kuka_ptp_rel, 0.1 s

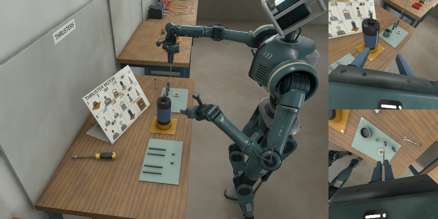R joints 80 43 -69 66 -103 100 -23, 571 -345 275, 0 -1 -100, 68 -74 0, 9. L joints 10 31 -20 120 -119 59 -28, 445 77 215, 44 -75 -50, -87 -50 -1, 75. Torso joints 479. Base. Camera 489 1115 990, 7 -80 -60, -100 -8 0

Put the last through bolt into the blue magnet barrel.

R: PTP_REL {A1 0.44, A2 -0.90, A3 0.05, A4 3.08, A5 0.56, A6 1.07, A7 1.09}
R: GRIP(0.0)
